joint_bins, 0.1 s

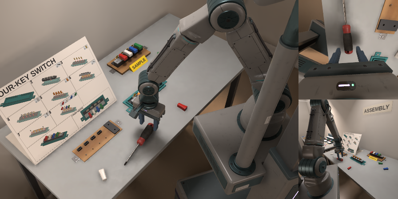R joints -68 27 1 123 -1 30 119, 207 385 54, 0 0 -100, 76 65 -1, 50. Torso joints 493. Base. Camera -538 646 1076, 63 -22 -75, -32 -95 1

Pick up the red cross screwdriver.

128 133 128 128 128 123 128 115 128 128 128 128
